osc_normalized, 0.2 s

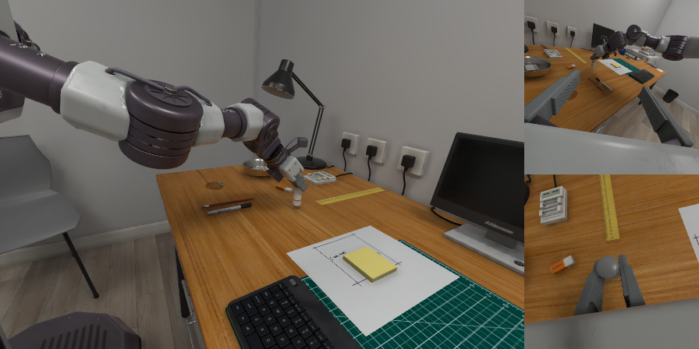R 772 -164 69, 69 4 -73, 7 -100 0, 24. L 370 145 206, 65 -76 -7, -76 -65 5, 104. Camera 346 -697 348, 45 83 -34, 89 -46 4

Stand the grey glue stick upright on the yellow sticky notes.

[-0.001, -0.121, 0.154, -0.003, -0.002, -0.013, 0.74, 0.000, 0.000, 0.000, 0.000, 0.000, 0.000, -1.00]
